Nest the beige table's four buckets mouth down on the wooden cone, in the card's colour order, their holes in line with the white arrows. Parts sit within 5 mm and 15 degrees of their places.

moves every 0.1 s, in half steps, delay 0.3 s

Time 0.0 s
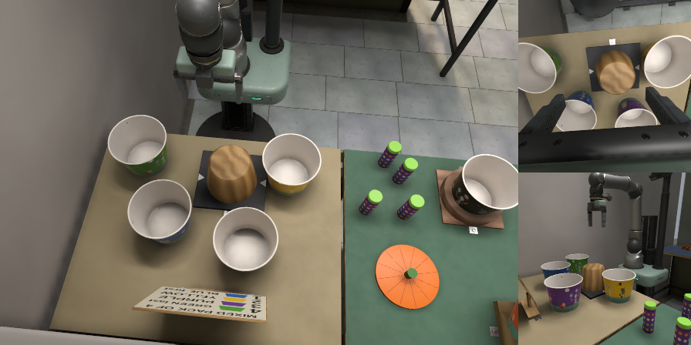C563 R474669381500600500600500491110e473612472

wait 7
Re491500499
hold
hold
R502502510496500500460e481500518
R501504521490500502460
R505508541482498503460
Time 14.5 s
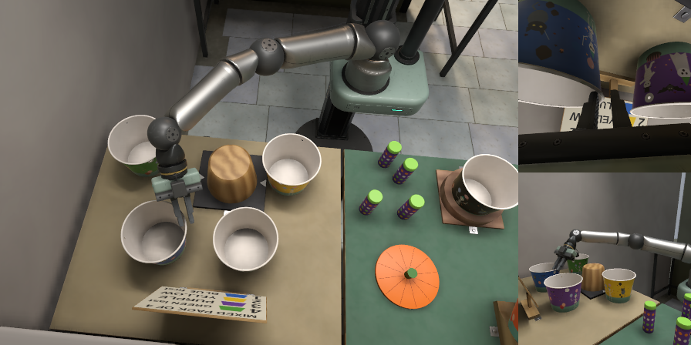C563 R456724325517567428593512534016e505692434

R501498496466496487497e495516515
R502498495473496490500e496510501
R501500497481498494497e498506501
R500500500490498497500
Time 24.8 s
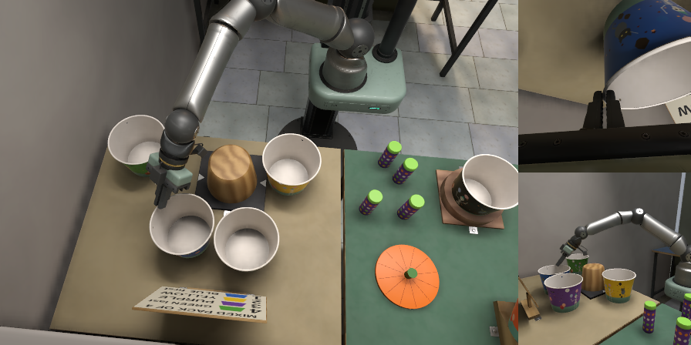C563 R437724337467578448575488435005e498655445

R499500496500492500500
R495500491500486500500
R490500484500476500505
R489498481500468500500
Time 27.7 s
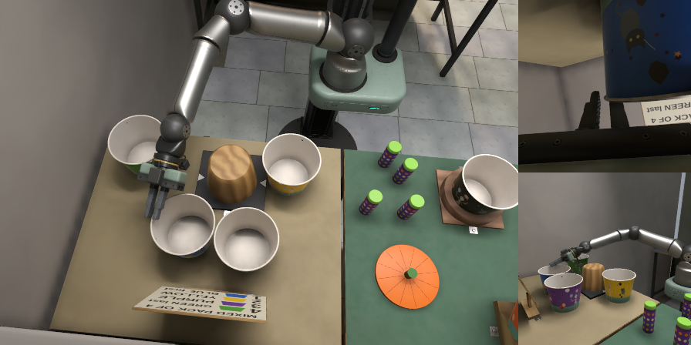C563 R433723328476535409595488470012e482683462

hold
R500500500
hold
hold
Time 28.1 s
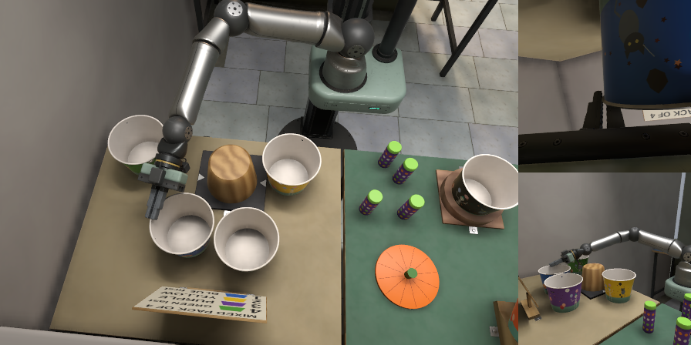C563 R433723328475531408595488470005e481685464

R500490500
R500480500
R500468500
R500460500
R500464500
R500474500
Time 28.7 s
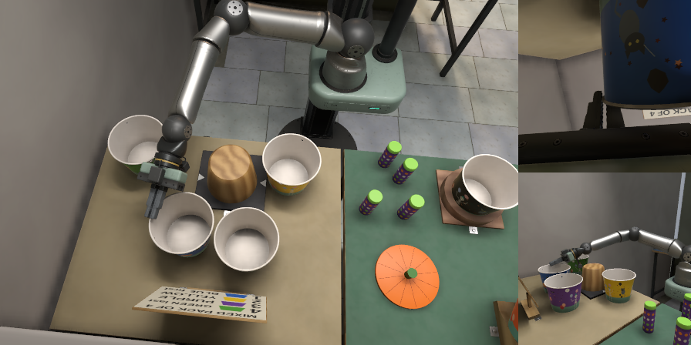C563 R433721328475531408595488470005e482684464

R500488500
hold
hold
R503446503499498496500
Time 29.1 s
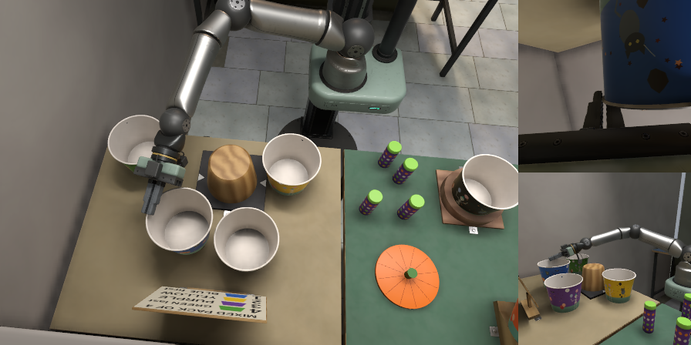C563 R433713328475531408595488470005e483680464

R507396508495498493500
R513392512493498487500
R515420514492498477500
R520450520487498462500
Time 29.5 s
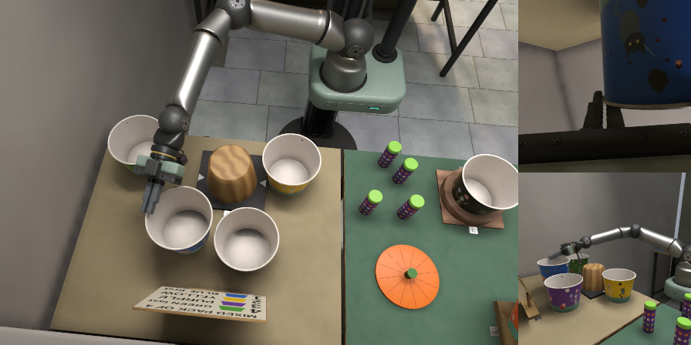C563 R433709328476530408595487471005e483679465

R525474529484498450500
R530496532483498440500
R537508532483498434500
R539512533487496433500
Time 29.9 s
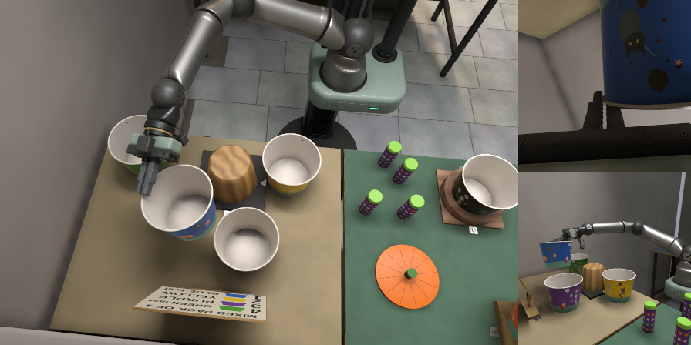C563 R437690332482528406591468473005e484675470

R542510534490494431500
R543510531492492431500
R545512531494492430500e501522534
R549512531498492429500e506506534
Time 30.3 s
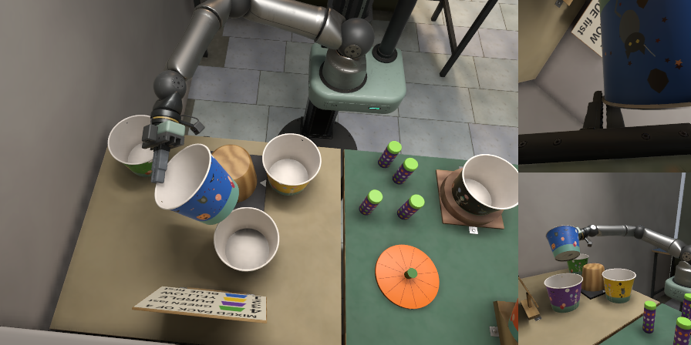C563 R445690339496522403564426480005e483683479

R553510534501490430500e507498531
R553512534503488431500e508490529
R553510534507488430500e509486526
R555510536511486428500e511482526
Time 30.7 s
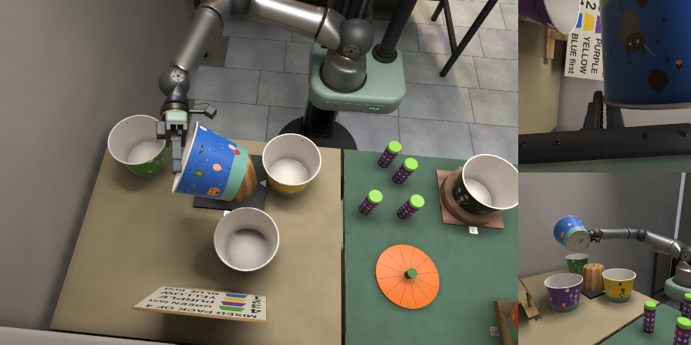C563 R455693346511516402517402486005e483687487

R556510538513486430500e511486524
R556510538516484431500e511490524
R556512539518484430500e513478519
R556512539520482431500e516466516
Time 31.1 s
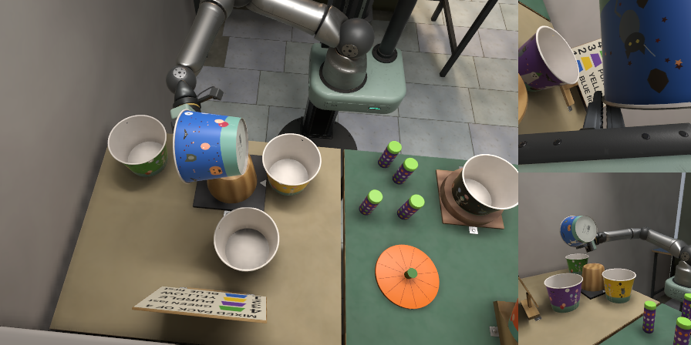C563 R467695354527510404465409481005e485684494

R555510542523482433500e513472512
R553510543525480434500e513476512
R552510545526478436500
R550516544529478439500
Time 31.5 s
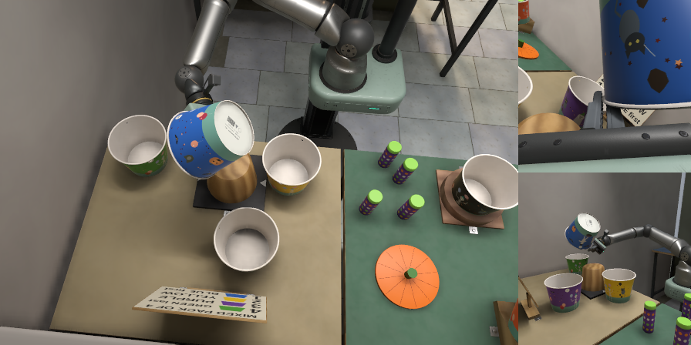C563 R480698363542503409426443463005e488679499

R548520545529478445500
R542530540523478458500
R533540533515480471500
R520540520507488485500
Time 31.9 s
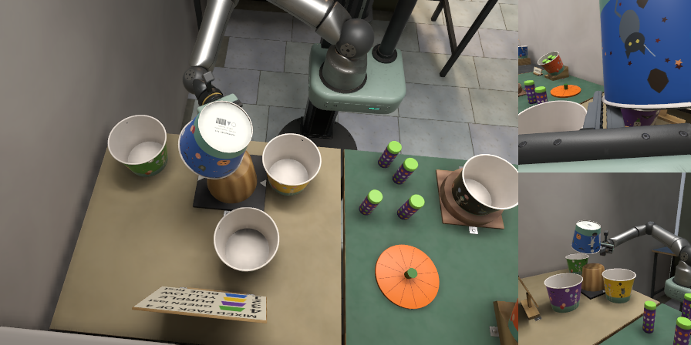C563 R491700373556497417417494444005e491675501

R510530511502494493500
R504518505
hold
hold
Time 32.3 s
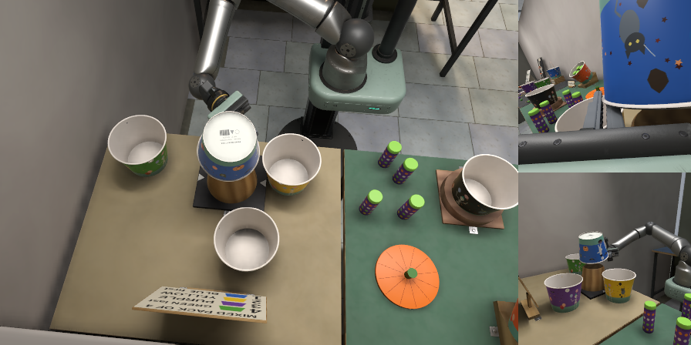C563 R498708380565492425427521435005e490676502

hold
R497510499
R496524499
R496544499
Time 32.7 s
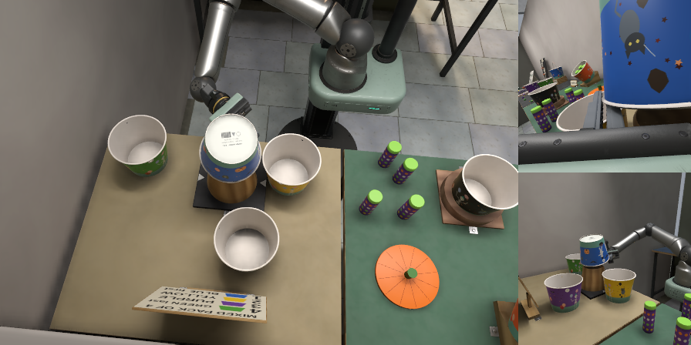C563 R499710381566491425428522434005e490678502

R496558499e486524484
R499564498e486514473
R504564499
R504556499
